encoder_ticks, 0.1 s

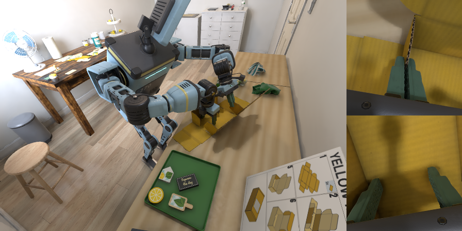R joints 129 16 -94 88 95 -78 -9, 542 4 16, 3 16 -99, 99 -16 0, 66. L joints 122 37 -81 106 65 -83 59, 604 143 61, 47 -7 -88, -16 -99 0, 3. Torso joints 278. Base. Camera 836 -555 594, -53 54 -66, 75 66 -7
3512,2224,982,3044,3130,1160,1946,66,3435,2472,1127,3252,2790,1104,2722,3,278,0,0,2048

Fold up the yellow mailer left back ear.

3499,2223,970,3041,3114,1175,1954,66,3409,2500,1112,3322,2718,1127,2766,4,277,0,0,2048
